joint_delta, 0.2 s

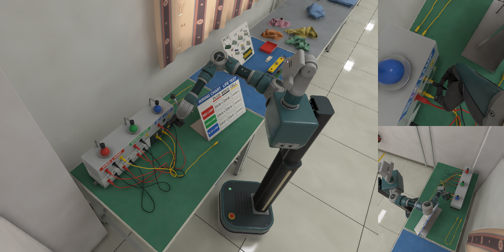R joints 101 33 -126 95 -106 65 24, 612 -160 128, 64 22 -74, -41 -71 -57, 1, tips 19 34 107, 19 54 109, 7 45 63, -10 43 56, -22 42 51. Torso joints 745. Base. Camera 498 803 1249, 0 -65 -76, -100 -5 5

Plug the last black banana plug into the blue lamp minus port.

R499501500493499498494499t500505497i501493496m500500500r500500500l501499500 B500500500
